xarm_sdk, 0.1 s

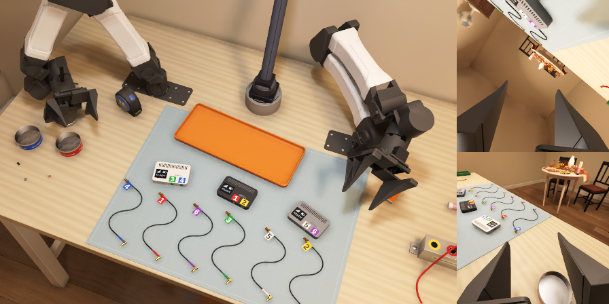R 312 -373 118, 68 69 -25, 74 -63 25, 75. L 271 310 103, 96 -15 -22, 4 89 -45, 75. Camera 889 215 1070, -53 -19 -82, -35 94 1
right.set_servo_cartesian([312.2, -373.3, 118.4, 134.8, -69.2, 92.9])
right.set_gripper_position(850)
left.set_servo_cartesian([270.8, 310.0, 103.4, -116.0, 59.7, -121.9])
left.set_gripper_position(850)

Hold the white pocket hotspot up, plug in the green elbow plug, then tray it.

right.set_servo_cartesian([316.1, -367.2, 124.8, 126.8, -61.9, 106.3])
left.set_servo_cartesian([277.3, 293.6, 102.3, -118.1, 53.9, -125.4])
